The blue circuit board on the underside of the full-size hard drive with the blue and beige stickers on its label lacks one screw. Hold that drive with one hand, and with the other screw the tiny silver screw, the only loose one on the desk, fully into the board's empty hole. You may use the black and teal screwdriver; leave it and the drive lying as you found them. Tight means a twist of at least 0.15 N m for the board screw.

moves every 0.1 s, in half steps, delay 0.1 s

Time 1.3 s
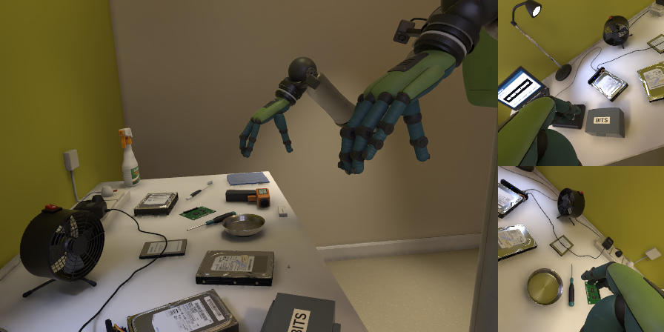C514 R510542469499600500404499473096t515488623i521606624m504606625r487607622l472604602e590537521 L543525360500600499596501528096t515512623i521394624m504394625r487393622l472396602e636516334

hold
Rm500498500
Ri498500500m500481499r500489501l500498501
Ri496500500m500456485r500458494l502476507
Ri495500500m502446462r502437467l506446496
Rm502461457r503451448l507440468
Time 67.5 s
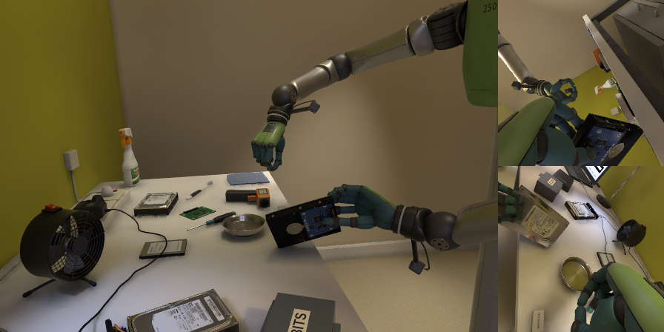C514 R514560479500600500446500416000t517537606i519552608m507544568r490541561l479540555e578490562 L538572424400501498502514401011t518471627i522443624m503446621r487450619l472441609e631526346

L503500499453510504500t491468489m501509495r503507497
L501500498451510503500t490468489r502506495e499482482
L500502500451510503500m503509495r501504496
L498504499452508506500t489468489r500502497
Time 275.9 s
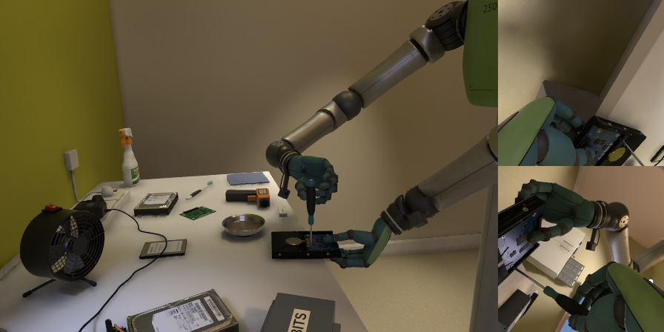C514 R530558419470513405595507471013t513530626i521558625m503558623r488566622l473570609e575521524 L540592425404506529500402519010t516470626i522443624m504446621r488447620l472438609e605510360

R507506499500546500500
R506506496500546500500
R506506496500548500500
R504506495500548500500
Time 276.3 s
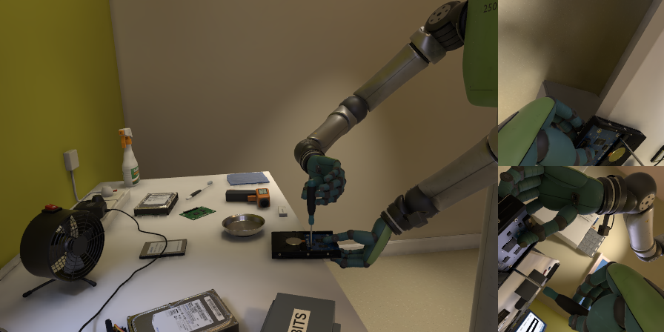C514 R531558418440513421580506440013t513530626i521558624m504558623r488566622l473570609e584526536 L540592425404506529500402519010t516470626i522443624m504446621r488447620l472438609e605510360

R504506495500546500500
R505506493500546500500
R505506493500546500500
R506506492500548500500
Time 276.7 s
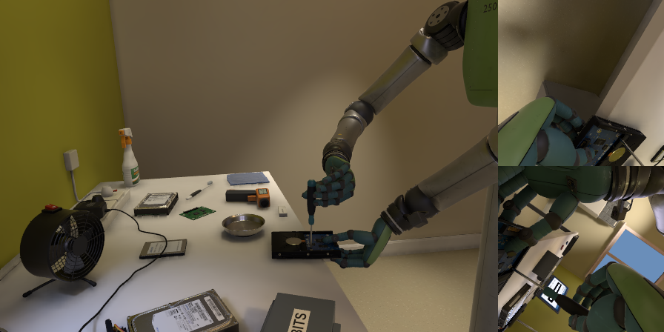C514 R531558418417513446555506417013t513530626i521558624m504558623r488566622l473570609e590530539 L540592425404506529500402519010t516470626i522443624m504446621r488447620l472438609e605510360

R506506492500548500500
R503506493502546501500
R503506493502544501500
R503506493500540500500
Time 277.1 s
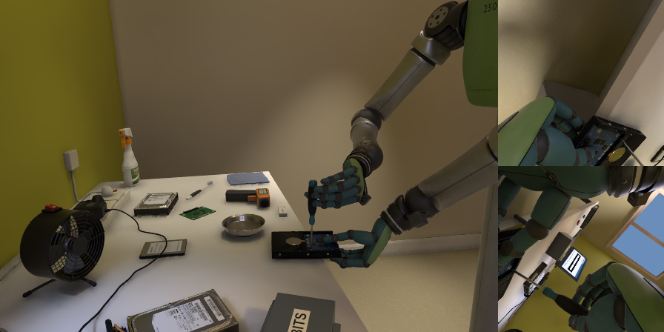C514 R531558417404513477524506403013t513530626i521558624m504558623r488566622l473570609e595537533 L540592425404506529500402519010t516470626i522443624m504446621r488447620l472438609e605510360

R500504496500530500500
R499504497500520500500
hold
hold
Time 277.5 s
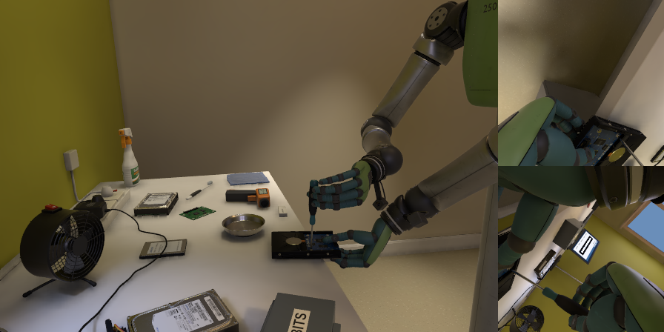C514 R532558417401513495506506400013t513530626i521558624m504558623r488566622l473570609e600543524 L540592425404506529500402519010t516470626i522443624m504446621r488447620l472438609e605510360

hold
hold
R498502504501490498500
R498500506501480498500
R495500507500480500500
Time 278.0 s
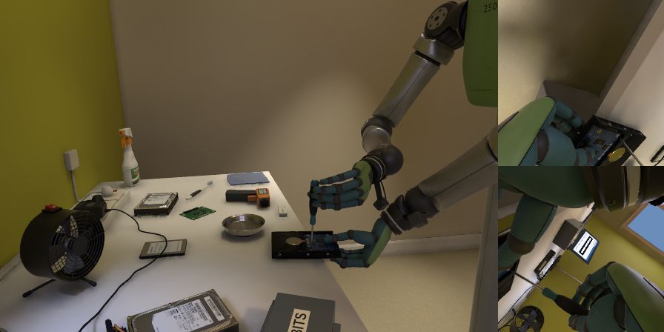C514 R532558417401513492508506401013t513530626i521558624m504558623r488566622l473570609e600542525 L540592425404506529500402518010t516470626i522443624m504446621r488447620l472438609e605510360

R497500503500482500500
R497500503500478500500
R497500507500470500500
R496500509500464500500
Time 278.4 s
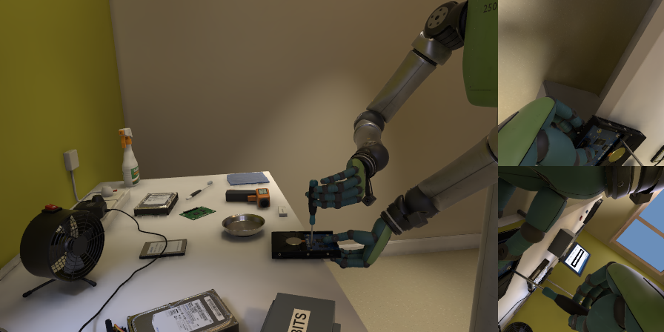C514 R532558417404513476525506403013t514530626i521558624m504558623r488566622l473570609e596538532 L540592425404506529500402519010t516470626i522443624m504446621r488447620l472438609e605510360

R494500508500462500500
R492500508501462498500
R492500508501462498500
R494500508500462500500
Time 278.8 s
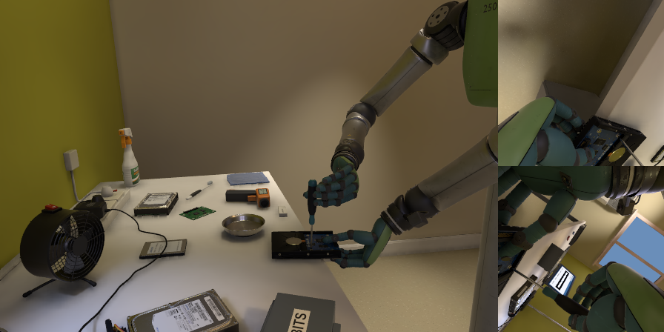C514 R531558418414513450551506414013t514530626i521558625m504558623r488566622l473570609e591531538 L540592425404506529500402519010t516470626i522443624m504446621r488447620l472438609e605510360

R495500507500462500500
R493500506500462500500
R493500506500462500500
R495500507501460498500
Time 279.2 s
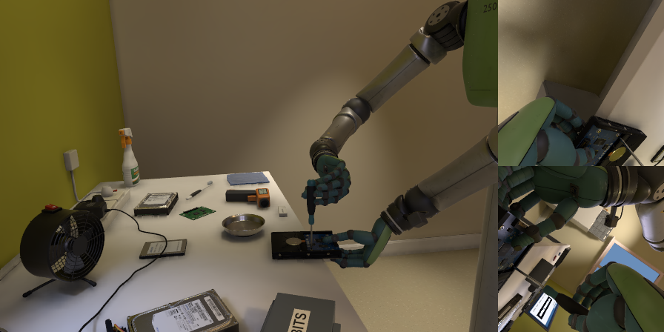C514 R531558419432513428573506432013t514531626i521559625m504558624r488566622l473570609e587528539 L540592425404506529500402518010t516470626i522443624m504446621r488447620l472438609e605510360

R496502505501460498500 Li499509497
R495502502500462500500
R493502501500462500500
R493502501500460500500
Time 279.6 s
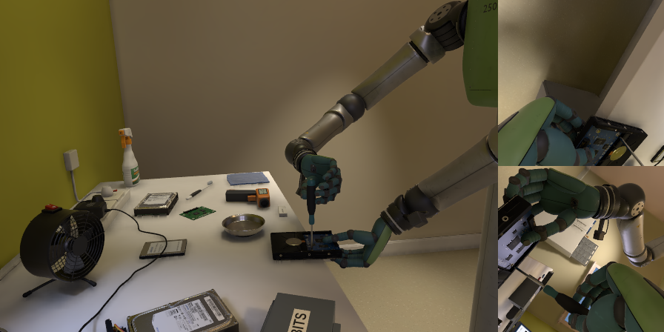C514 R530558419455512411589506456013t515531625i521560625m504558624r488566622l473570609e580524533 L540592425404506529500402518010t516470626i522443624m504446622r488447620l472438609e605510360

R494502500502460501500 Lm501505497
R494502500503462499500
R492502499501466498500 Lm500505497
R494502500500474500500
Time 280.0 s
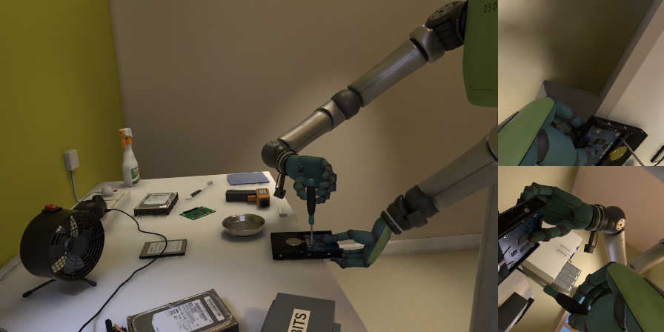C514 R530558419483513402598506483013t514531625i521560625m504558624r488566622l473570609e573520520 L540592425404506529500402519010t516470626i522443624m505446621r488447620l472438609e605510360

R498500499502482501500
hold
hold
hold
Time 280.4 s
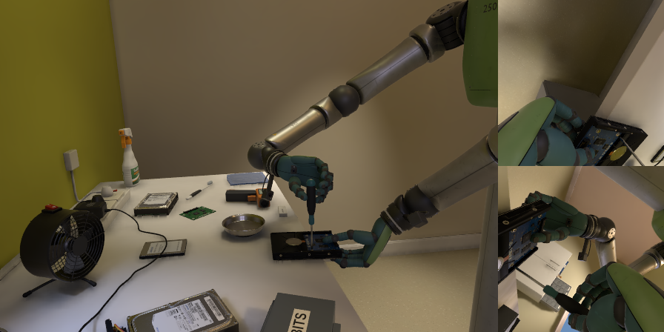C514 R530558419497513401600506497013t515531625i521560625m504559624r488566622l473570609e569517510 L540592425404506529500402518010t516470626i522444624m504446621r488447620l472438609e605510360

R500504500500502500500
R500506500500508500500
R502508501500512500500
R504508502500516500500
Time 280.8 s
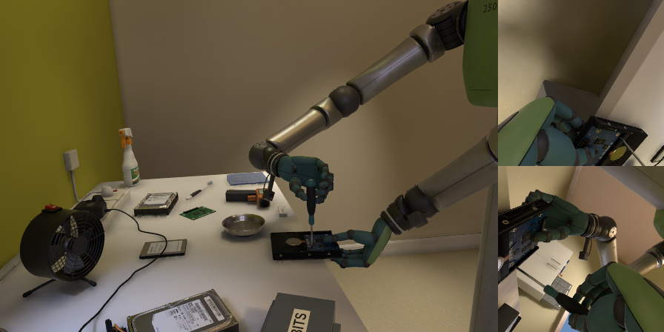C514 R530558419494513401600507494013t514531625i521560625m503558624r488566622l473570609e570517512 L540592425404506529500402518010t516470626i522444624m504446621r488447620l472438609e605510360

R506508500501526498500
R508508501501536498500
R510508502502542501500
R511508500502544501500
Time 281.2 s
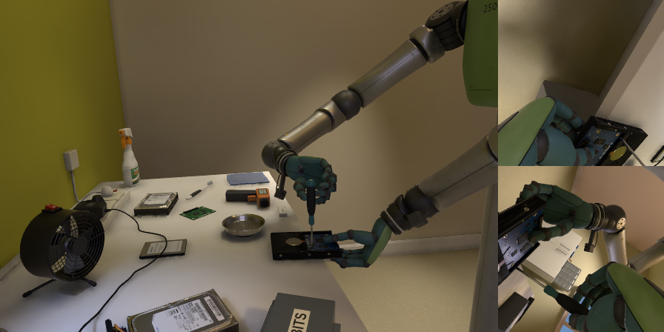C514 R530558419475512404597506476013t514531625i521560625m503559624r488566622l473570609e575521524 L540592425404506529500402519010t516470626i522443624m504446621r488447620l472438609e605510360

R509508499500546500500
R508508497500546500500
R506506496500546500500
R506506496500546500500
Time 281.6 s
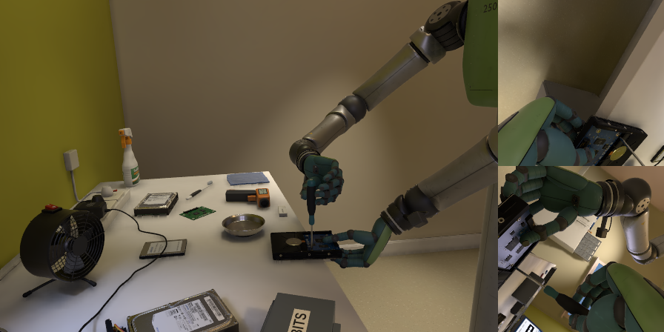C514 R531558419445512418583506445013t514531625i521559625m503558624r488566622l473570609e584526536 L540592425404506529500402519010t516470626i522443624m504446621r488447620l472438609e605510360

R507506494500546500500
R508506492500548500500
R508506492500548500500
R507506494500546500500
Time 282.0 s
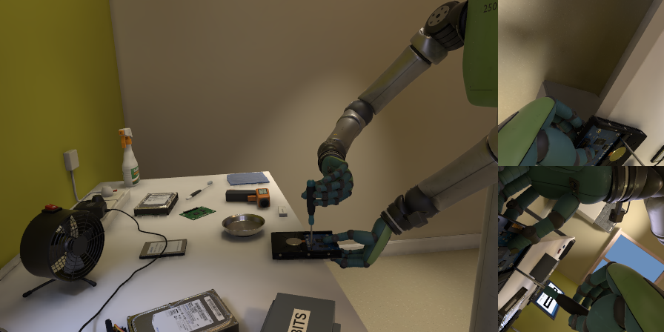C514 R531558418420512441560506420013t514530626i521558624m503558623r488566622l473570609e590531539 L540592425404506529500402519010t516470626i522443624m504446621r488447620l472438609e605510360

R506506492500546500500
R506506492501546498500
R505506493503546499500
R503506493502542501500
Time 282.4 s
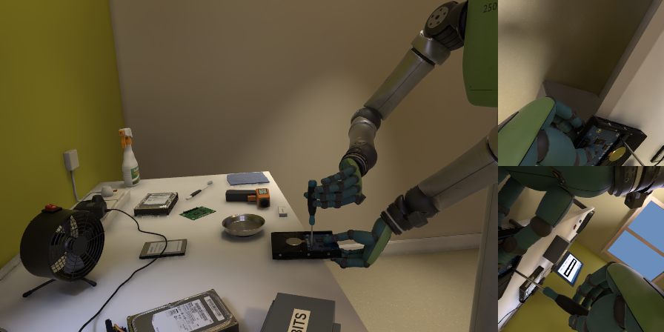C514 R531558417405513471530506405013t513530626i521558624m504558623r488566622l473570609e595537533 L540592425404506529500402519010t516470626i522443624m504446621r488447620l472438609e605510360

R502506494500532500500
R501506498500522500500
R499506502501512498500
hold
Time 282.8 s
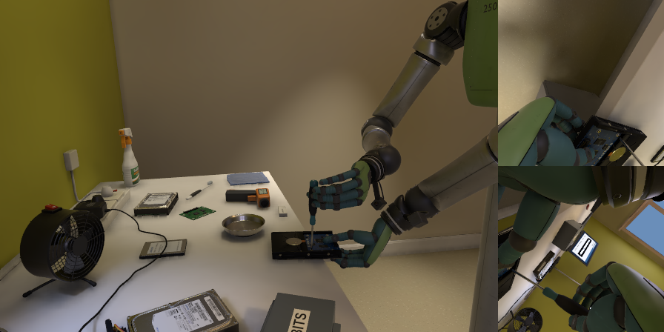C514 R531558417401512494507506400013t513530626i521558624m504558623r488566622l473570609e601543524 L540592425404506529500402519010t516470626i522443624m504446621r488447620l472438609e605510360

hold
R500506500500502500500
hold
hold
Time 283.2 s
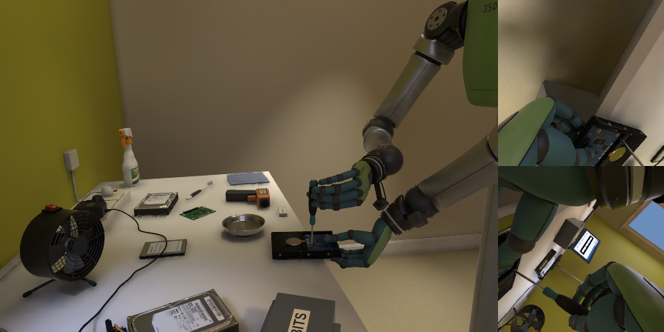C514 R531558417401513495505506400013t513530626i521558624m504558623r488566622l473570609e601544523 L540592425404506529500402519010t516470626i522443624m504446621r488447620l472438609e605510360

R500502504501490498500 Li499509496
R500500506501480498500
R497500507500480500500
R498500504500482500500 Lt499478494
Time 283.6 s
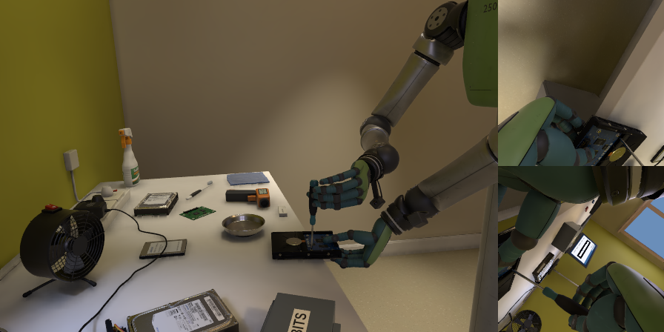C514 R531558417402513488513506401013t514530626i521558624m504558623r488566622l473570609e599541527 L540592425404506529500402519010t516470626i522444624m504446621r488447620l472438609e605510360

R498500506500478500500
R497500507500470500500
R496500509501464498500
R494500508501462498500
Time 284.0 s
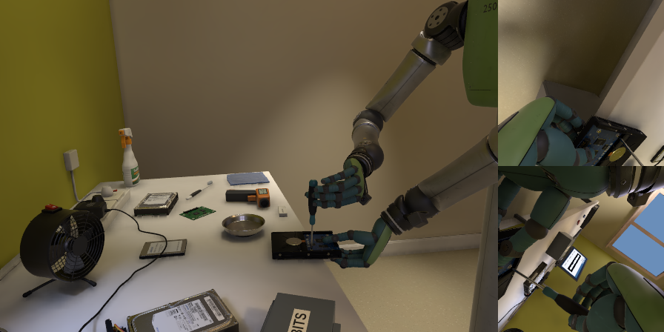C514 R532558418405512470531506405013t514530626i521558624m504558623r488566622l473570609e595537534 L540592425404506529500402519010t516470626i522443624m504446621r488447620l472438609e605510360

R494500508500462500500
R494500508500462500500
R492498508500462500500
R493498506499462497500
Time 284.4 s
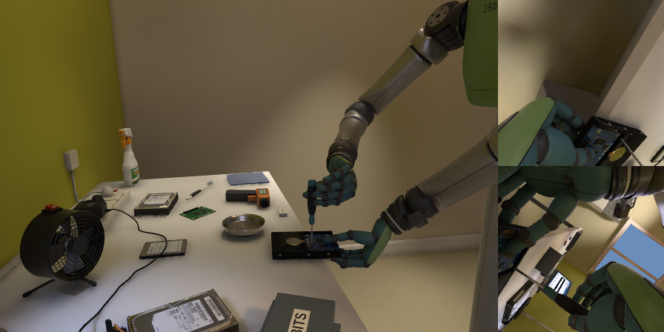C514 R531558418418513444557507418013t514531626i521559625m504558624r488566622l473570609e590530539 L540592425404506529500402519010t516470626i522444624m504446621r488447620l472438609e605510360

R493500506501462498500
R495500507500462500500
R496500505500462500500
R494500504500462500500
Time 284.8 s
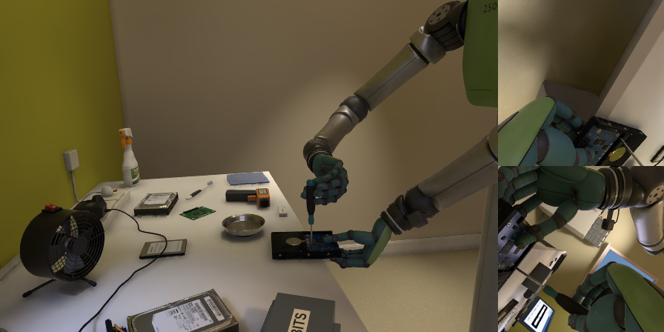C514 R531558419437513423578506438013t515531626i521559625m504558624r488566622l473570609e585526538 L540592425404506529500402518010t516470626i522444624m504446621r488447620l472438609e605510360

R494500504500460500500
R495500502500460500500
R493500501500462500500
R492502499501462498500
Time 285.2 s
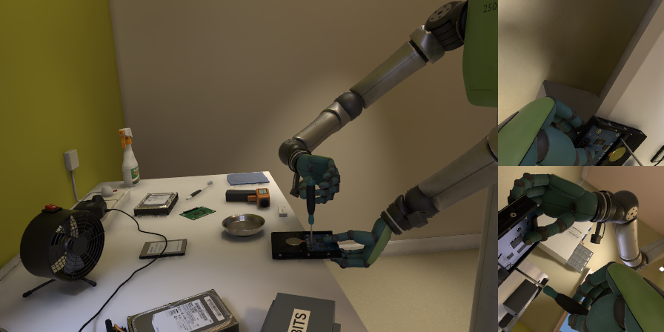C514 R530558420463512408593506463013t515531626i521559625m504558624r488566622l473570609e578522531 L540592425404506529500402519010t516470626i522444624m504446621r488447620l472438609e605510360

R492500499503464499500
R492500499502466501500 Lt499478493
R496500500500474500500
R496500498500484500500
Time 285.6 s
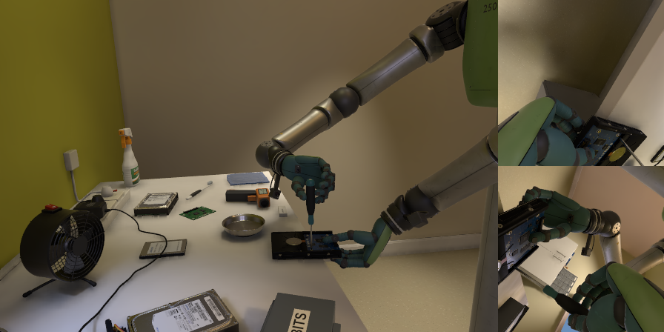C514 R530558419489513401599506490013t515531626i521559625m504558624r488566622l473570609e570518516 L540592425404506529500402519010t516470626i522443624m504446621r488447620l472438609e605510360

hold
R501500498500498500500
R500500500
hold
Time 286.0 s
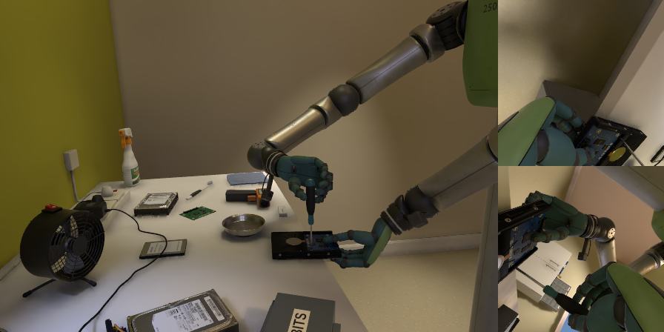C514 R530558419497513401600506498013t515531626i521559625m504558624r488566622l473570609e569516510 L540592425404506529500402518010t516470626i522443624m504446621r488447620l472438609e605510360

hold
R502504501500504500500
R502506501500508500500
R502506501502512501500
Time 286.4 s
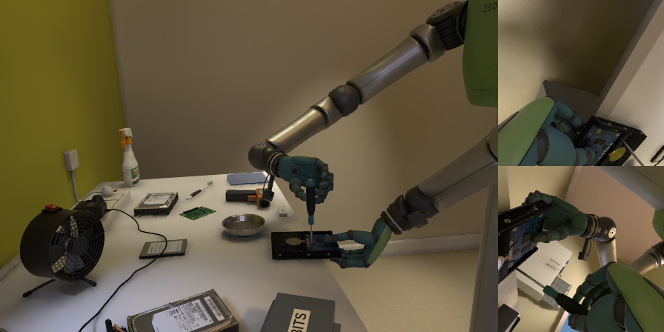C514 R530558419495512401600506496013t514531626i521559625m504558624r488566622l473570609e569516511 L540592425404506529500402518010t516470626i522443624m504446621r488447620l472438609e605510360

R503508499502516501500
R506508500500526500500
R508508501500536500500
R510508502501542498500
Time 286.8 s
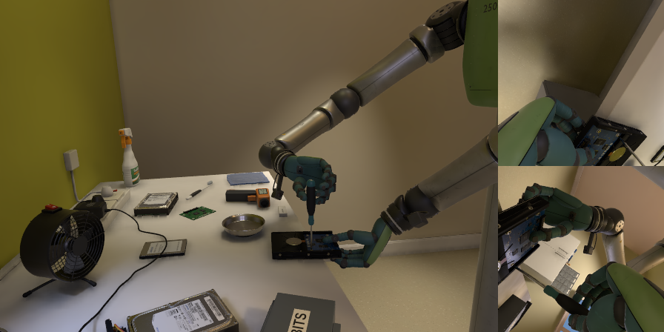C514 R530558419479512403598507480013t514531626i521559625m503558624r488566622l473570609e572519520 L540592425404506529500402518010t516470626i522443624m504446621r488447620l472438609e605510360

R508508501501546498500
R507508499500548500500
R508506497500546500500
R506506496500546500500
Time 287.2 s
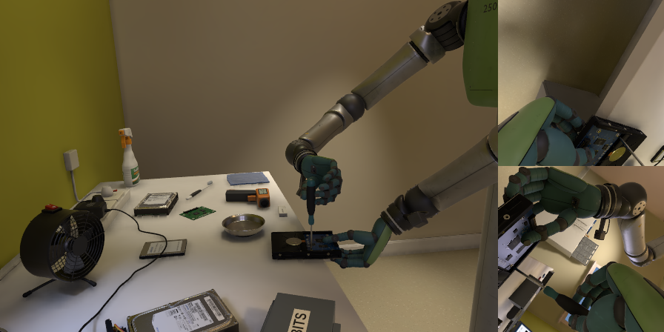C514 R531558419448513415586506449013t514530626i521558624m504558623r488566622l473570609e581524534 L540592425404506529500402519010t516470626i522443624m504446621r488447620l472438609e605510360

R506506496502548501500
R507506494502548501500
R507506494500546500500
R507506494500546500500
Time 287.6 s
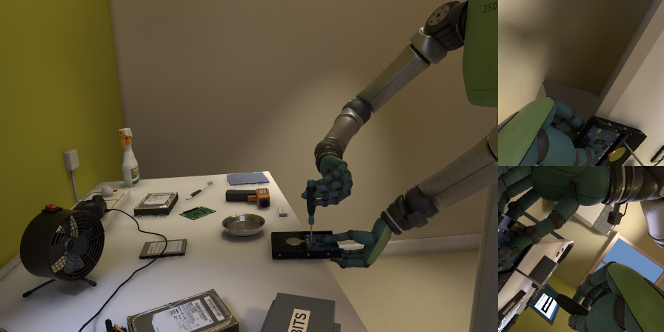C514 R531558418423513438563506423013t514530626i521558624m504558623r488566622l473570609e588529539 L540592425404506529500402518010t516470626i522443624m504446621r488447620l472438609e605510360

R506506492500546500500
R506506492500546500500
R506506492500548500500
R505506493500546500500
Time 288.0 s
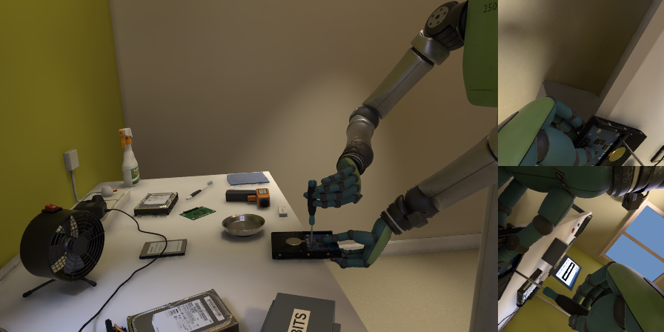C514 R531558418406513467534506406013t513530626i521558624m504558623r488566622l473570609e594535535 L540592425404506529500402519010t516470626i522443624m504446621r488447620l472438609e605510360

R503506493502542501500
R500506496502532501500
R502506496500522500500
hold
